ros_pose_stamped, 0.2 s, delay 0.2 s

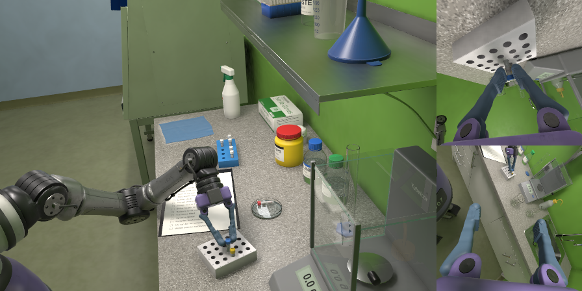R 355 -62 332, 13 83 -54, 92 10 38, 100. L 398 501 65, 59 -37 -72, 58 81 6, 11. Camera 909 -118 747, -56 68 -47, 80 59 -9
right_pose: {position: {x: 0.3551, y: -0.0616, z: 0.3323}, orientation: {x: -0.517, y: -0.710, z: -0.426, w: 0.217}}
right_gripper: {position: 0.1000}
left_pose: {position: {x: 0.3977, y: 0.5007, z: 0.0649}, orientation: {x: 0.294, y: 0.880, z: -0.088, w: 0.364}}
left_gripper: {position: 0.0113}

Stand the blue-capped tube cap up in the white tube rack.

right_pose: {position: {x: 0.3551, y: -0.0616, z: 0.3322}, orientation: {x: -0.517, y: -0.710, z: -0.426, w: 0.217}}
left_pose: {position: {x: 0.3950, y: 0.5024, z: 0.0550}, orientation: {x: 0.286, y: 0.868, z: -0.095, w: 0.394}}
left_gripper: {position: 0.0103}
